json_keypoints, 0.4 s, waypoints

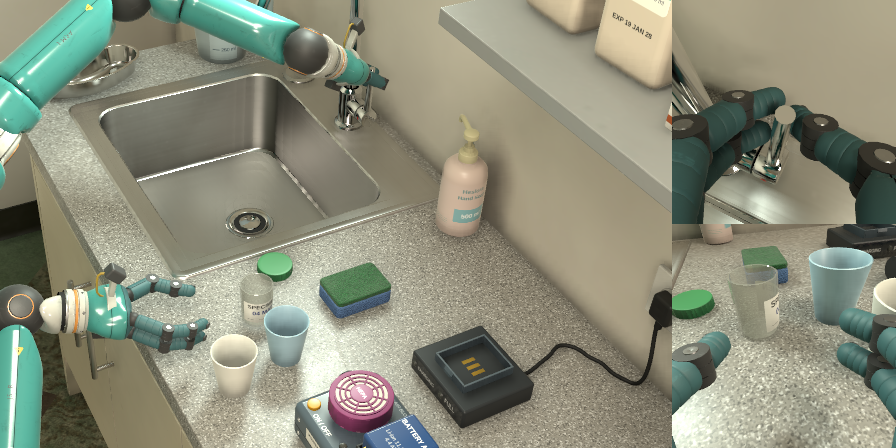R 423 130 974, 83 52 -21, 54 -84 1, 65, tips 0 -42 145, 12 41 147, -12 41 147. L 536 713 1044, 33 75 -57, 92 -39 0, 2, tips 0 8 146, 12 -8 147, -12 -15 146. Camera 859 -858 2015, -18 75 -63, 96 27 5
{"right": {"points": [324.2, 66.5, 998.7, 400.2, 165.5, 973.1, 446.2, 93.5, 974.0], "thumb": [0.0, -41.7, 145.2], "index": [11.5, 40.7, 146.8], "middle": [-11.5, 40.9, 146.6]}, "left": {"points": [497.3, 622.8, 1112.6, 546.3, 708.9, 1044.0, 526.3, 717.5, 1043.9], "thumb": [0.0, 7.7, 145.6], "index": [11.5, -7.5, 146.7], "middle": [-11.5, -15.0, 146.4]}}

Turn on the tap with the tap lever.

{"right": {"points": [324.0, 66.5, 998.7, 399.9, 165.7, 973.2, 446.2, 93.4, 974.1], "thumb": [0.0, -42.0, 145.2], "index": [11.5, 41.2, 146.8], "middle": [-11.5, 41.4, 146.7]}, "left": {"points": [491.9, 617.8, 1107.6, 542.2, 706.5, 1043.6, 523.8, 714.4, 1043.2], "thumb": [0.0, 1.5, 142.6], "index": [11.5, -3.6, 144.7], "middle": [-11.5, -8.2, 144.4]}}
